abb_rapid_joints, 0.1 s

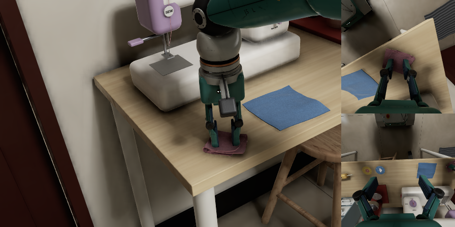R joints -30 51 54 -17 85 33, 549 24 989, 0 0 -100, 0 100 0, 96. L joints 16 62 45 -21 68 -39, 634 374 770, 0 0 -100, 51 86 0, 24. Torso joints 471. Camera 134 689 1214, 77 -33 -54, -47 -87 -13
T_ROB_R: MoveAbsJ [-30.4,51.1,54.1,-17.2,85.5,33.4], vmax, fine, tool0;
T_ROB_R: g_MoveTo 96.0;
T_ROB_L: MoveAbsJ [15.7,62.3,45.1,-21.1,68.3,-39.0], vmax, fine, tool0;
T_ROB_L: g_MoveTo 23.9;
Set_torso [471.4];

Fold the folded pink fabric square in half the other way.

T_ROB_R: MoveAbsJ [-30.4,51.3,53.9,-17.2,85.6,33.4], vmax, fine, tool0;
T_ROB_L: MoveAbsJ [15.7,62.7,44.8,-21.1,68.3,-38.8], vmax, fine, tool0;
